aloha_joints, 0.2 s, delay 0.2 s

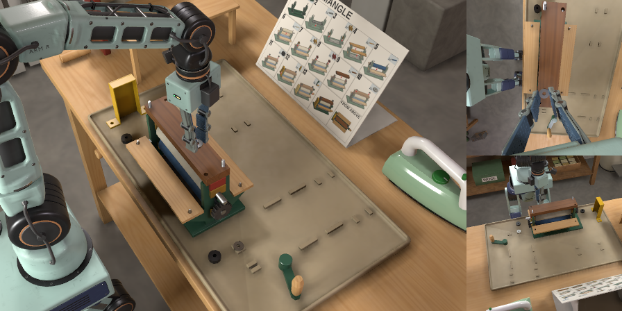R joints 13 -3 13 116 1 67 -108, 380 11 259, 0 1 -100, 95 32 0, 23. Torso joints 368. Base. Camera -9 -695 1112, 37 55 -75, 83 -56 0
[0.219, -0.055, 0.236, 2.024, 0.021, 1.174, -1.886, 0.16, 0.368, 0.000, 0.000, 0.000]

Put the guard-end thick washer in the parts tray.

[0.337, -0.002, 0.092, 2.013, 0.000, 1.127, -2.049, 0.00, 0.368, 0.000, 0.000, 0.000]
